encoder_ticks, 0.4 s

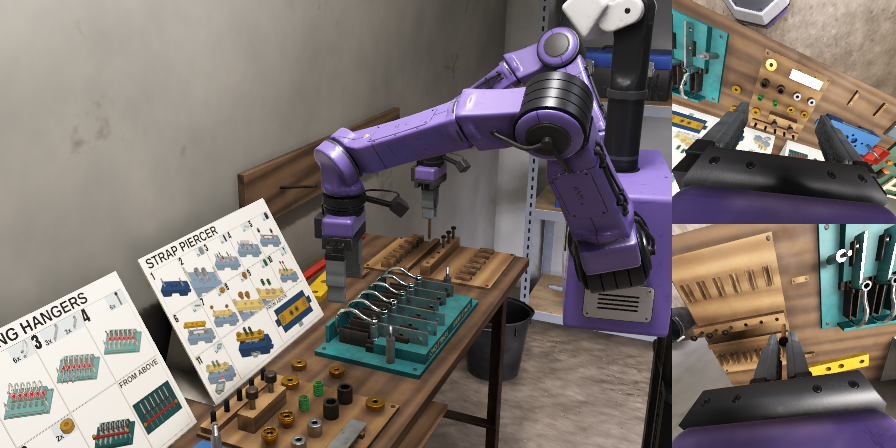R joints 166 29 -9 112 -17 -62 33, 442 -390 171, 0 -1 -100, 20 98 -1, 13. L joints 163 29 14 103 -10 -82 44, 479 284 261, 0 0 -100, 0 100 0, 94. Torso joints 719. Base. Camera 177 1411 759, 26 -91 -32, -96 -26 -2
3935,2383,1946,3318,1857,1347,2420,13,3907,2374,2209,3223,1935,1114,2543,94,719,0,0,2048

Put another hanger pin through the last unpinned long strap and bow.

3879,2266,2106,3358,1923,1393,2543,9,3907,2374,2209,3223,1935,1114,2543,94,719,0,0,2048
